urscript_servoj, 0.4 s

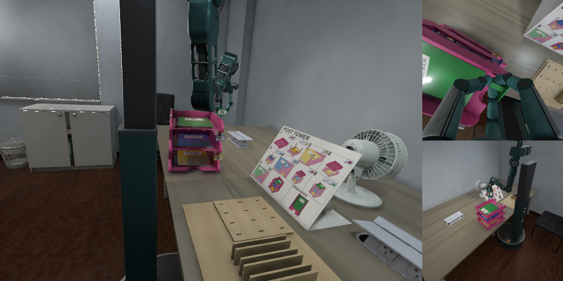R joints -51 2 131 21 -98 156, 252 272 1061, 0 0 -100, -10 -100 0, 8, tips 0 -10 152, 12 7 151, -11 7 152. Torso joints 844. Base. Camera -80 -756 1211, 26 93 -27, 97 -25 7
servoj([-0.8830, 0.0356, 2.2912, 0.3690, -1.7123, 2.7231])
rq_move(241)
set_thumb([0.000, -0.010, 0.152])
set_index([0.012, 0.007, 0.151])
set_middle([-0.011, 0.007, 0.152])
set_torso([0.844])
set_base([0.000, 0.000, 0.0000])

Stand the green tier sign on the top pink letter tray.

servoj([-0.8914, 0.0270, 2.2655, 0.3503, -1.6800, 2.7181])
rq_move(255)
set_thumb([0.000, -0.008, 0.151])
set_index([-0.004, -0.002, 0.142])
set_middle([0.004, -0.002, 0.142])
set_base([0.000, 0.000, -0.0003])
